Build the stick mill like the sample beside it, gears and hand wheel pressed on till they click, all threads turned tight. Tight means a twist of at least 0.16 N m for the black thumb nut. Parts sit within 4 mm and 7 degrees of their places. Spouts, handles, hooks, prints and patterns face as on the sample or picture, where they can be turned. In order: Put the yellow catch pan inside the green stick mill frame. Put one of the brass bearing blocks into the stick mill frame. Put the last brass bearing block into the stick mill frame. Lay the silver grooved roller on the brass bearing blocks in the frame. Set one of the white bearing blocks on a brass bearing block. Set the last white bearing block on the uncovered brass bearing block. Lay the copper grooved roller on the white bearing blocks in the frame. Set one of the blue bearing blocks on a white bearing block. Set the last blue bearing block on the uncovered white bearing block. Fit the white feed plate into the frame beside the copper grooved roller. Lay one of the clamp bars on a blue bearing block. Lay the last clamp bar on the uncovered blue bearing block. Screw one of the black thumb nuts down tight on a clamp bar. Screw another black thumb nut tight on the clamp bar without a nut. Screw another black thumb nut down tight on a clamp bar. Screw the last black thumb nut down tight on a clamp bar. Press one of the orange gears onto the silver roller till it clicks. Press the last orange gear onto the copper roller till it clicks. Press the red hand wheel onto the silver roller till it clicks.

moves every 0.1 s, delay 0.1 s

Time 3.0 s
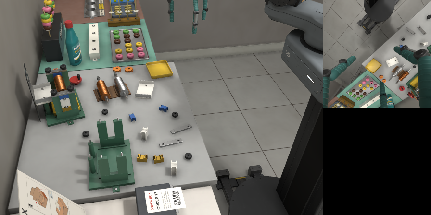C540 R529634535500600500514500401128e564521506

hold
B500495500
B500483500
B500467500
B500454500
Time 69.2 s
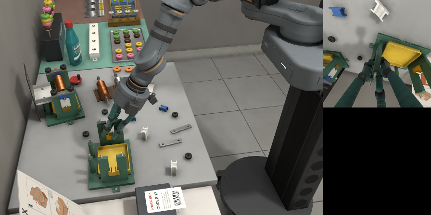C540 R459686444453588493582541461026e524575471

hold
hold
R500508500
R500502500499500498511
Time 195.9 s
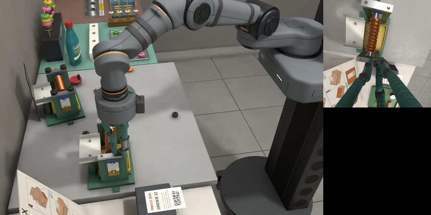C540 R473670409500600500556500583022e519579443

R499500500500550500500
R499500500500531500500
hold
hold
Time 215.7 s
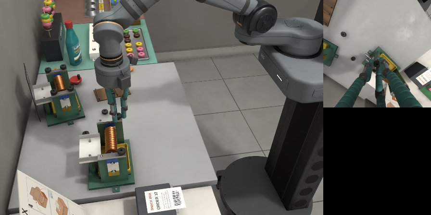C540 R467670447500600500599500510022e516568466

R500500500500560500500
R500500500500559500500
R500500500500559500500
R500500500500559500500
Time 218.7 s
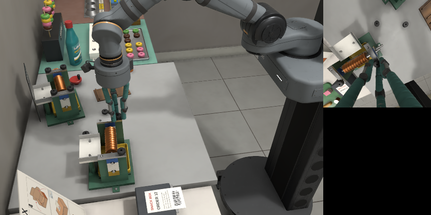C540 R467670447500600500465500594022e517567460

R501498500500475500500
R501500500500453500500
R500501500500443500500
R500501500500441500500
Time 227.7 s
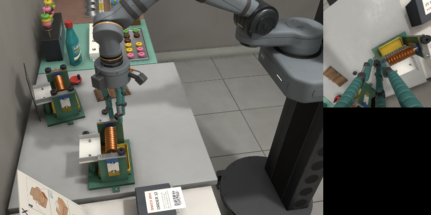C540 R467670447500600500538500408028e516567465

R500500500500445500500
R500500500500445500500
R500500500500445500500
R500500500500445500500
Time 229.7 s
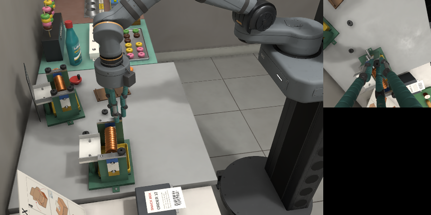C540 R467670447500600500595500532022e516569467

R501500500500557500500
R501500500500556500500
R501500500500556499500
R501500500500556499500
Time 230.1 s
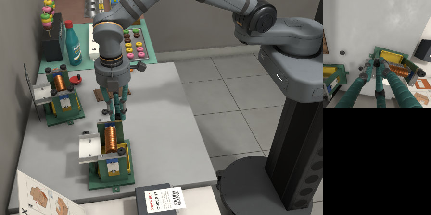C540 R467670447500600500586501450022e516568466

R501500500500556500500
R501500500500557500500
R501500500499557500500
R501500500499556500500
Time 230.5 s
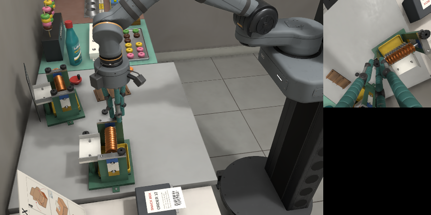C540 R467670447500600501519501402022e516567465

R501499499500556500500
R501499499500556500500
R501499499499556500500
R501499499499557500500
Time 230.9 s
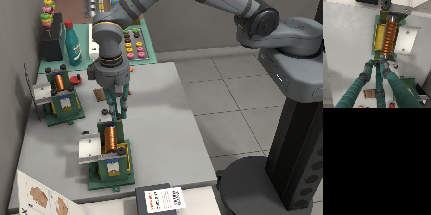C540 R467670447500600501448501414022e516567463

R501499499500558500500
R500499499500554500500
R500499499500535500500
R500499499500515500500
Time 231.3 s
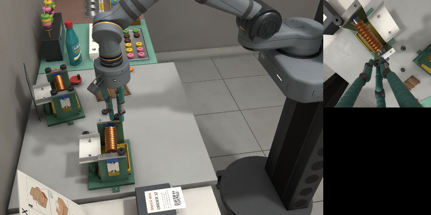C540 R467670447500600500401500488022e516567462

hold
hold
R501499500499501500510
hold
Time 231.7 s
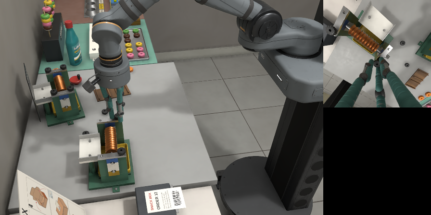C540 R467670447500600500400500500021e516567462

R501499500500501500500
hold
R500500500
hold
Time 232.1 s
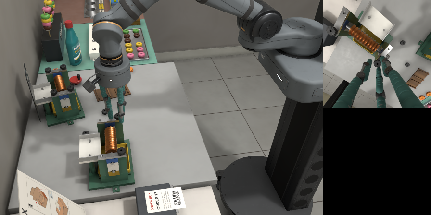C540 R467669447500600500400500501031e516566462

hold
R500500500
hold
R500499500
R500496500
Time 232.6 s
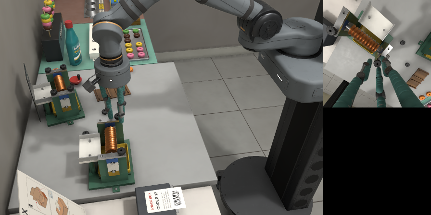C540 R467670447500600500400500501031e516566462

R499492501500499500500
R497487506500494500500
R494485513500487500510
R490490522500478500500
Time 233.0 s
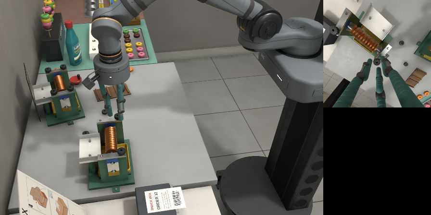C540 R467666448500600500400500497031e517565463

R487497529500471500500
R485506531500466500500
R485514532500463500500
R486521531500462500500
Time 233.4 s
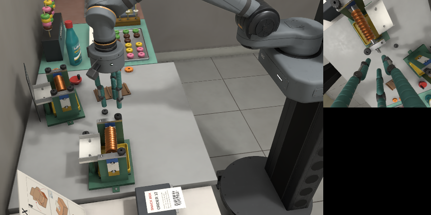C540 R461664460500600500409500457041e514567471

R486524530500462500500
R486525529500463500500
R486525529500463500500
R486525529499462501500
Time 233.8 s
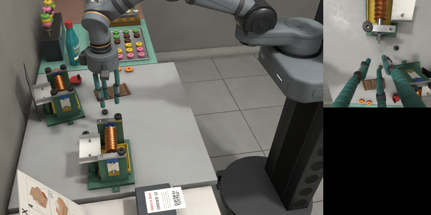C540 R456675473501600501447501415041e508576480

R487525528499463501500
R488523527500466501500
R489519522500471501500
R492513516500479501500
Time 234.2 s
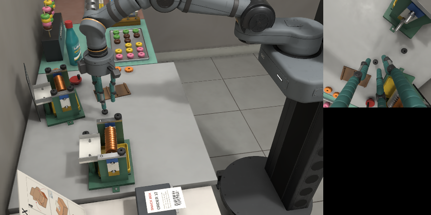C540 R450685485501600500499500400041e504588488

R495508510500487500500
R497504504
hold
R500500499501500501500
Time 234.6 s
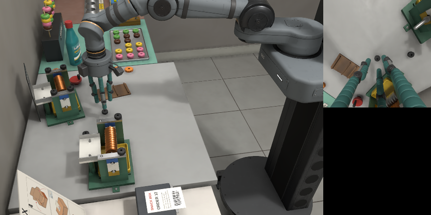C540 R448689490501600500521500402041e503595492

hold
R500499500500500500500
hold
hold
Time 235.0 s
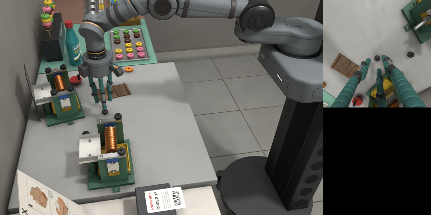C540 R448689490500600501521501402041e503594491

hold
R500504500
R500509500
R499516500
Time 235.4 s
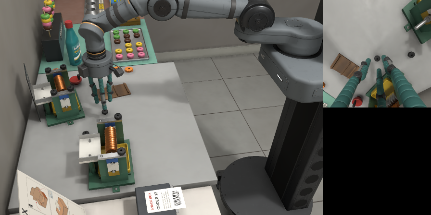C540 R448691490500600500521500402041e503595491

R499520500
R500521500
R499518500
R499512500
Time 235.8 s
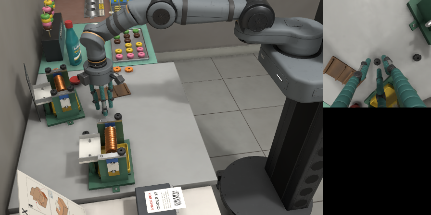C540 R448699490500600500521500402042e502601491

R500506500
R500502500
hold
hold
R500500500500500500477
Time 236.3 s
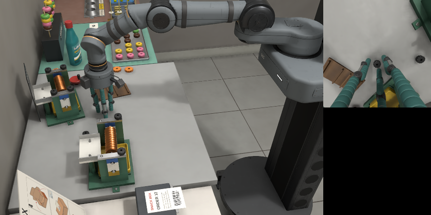C540 R448702490500600500521500402041e502604491

hold
hold
hold
hold
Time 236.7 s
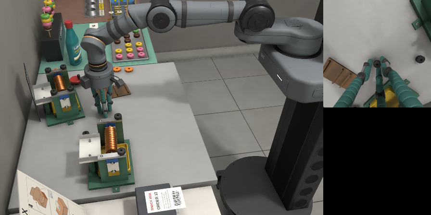C540 R448702490500600500521500402024e502604491

hold
hold
hold
R500496500500498500506
R500490500500494500500
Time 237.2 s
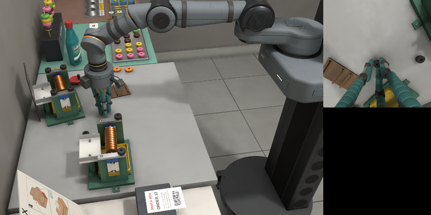C540 R448702490500600500521500402022e502604491

R500482498500486500500
R501476494500477500500
R502471486500467499500
R504470479501460499500
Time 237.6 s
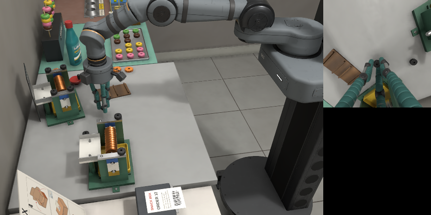C540 R448694489499600500541501409021e503598491

R505473473501458499500
R505475469501458499500
R505475467500458500500
R505475466500457500500
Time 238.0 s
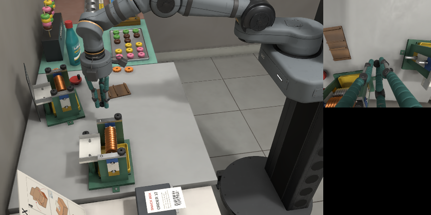C540 R449683480500600501582501443021e505588484

R505475467501458500500
R504476467501458500500
R504478466500458500500
R504480466500458500500
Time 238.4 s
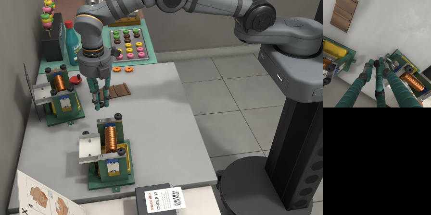C540 R451672465498600502600502504021e508581475

R505487467500457500500
R504494469501458500500
R503501477500462500500
R501505485500468500500
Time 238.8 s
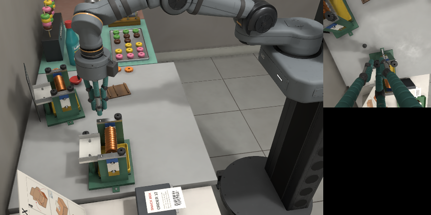C540 R452665451497600501577502563021e509580467

R500506494499477501500
R500505499500486501500
R500502500500494500500
R500501499500498500500
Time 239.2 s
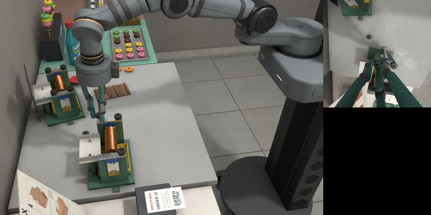C540 R453667445497600500544501590021e510581465

hold
hold
hold
R500500500500496500500
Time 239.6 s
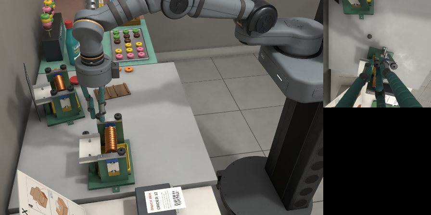C540 R453667445497600500541502591021e510582465

R500500500500492500500
R500500501500488500500
R500501501500486500500
R500503501499490500500
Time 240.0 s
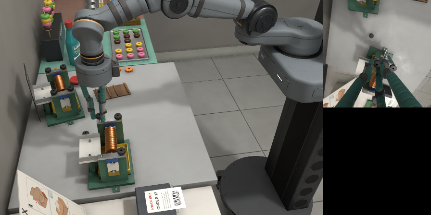C540 R453667445497600499528501596021e510581465

R500505500500496500500
R499505501500499500500
R499504500
R500502500
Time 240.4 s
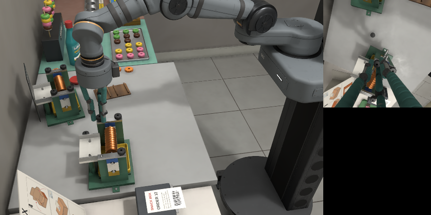C540 R453669445497600499521502598022e509582466

hold
hold
R500501500500525500500e501504502
R500501500499550499500
R500501500498559499500
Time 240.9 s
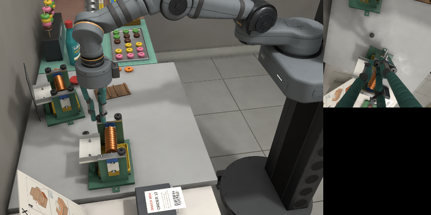C540 R453669445497600499535502594021e509583466

R500501500498559499500
R500501500497559499500
R500501500497560499500
R500501500497560499500
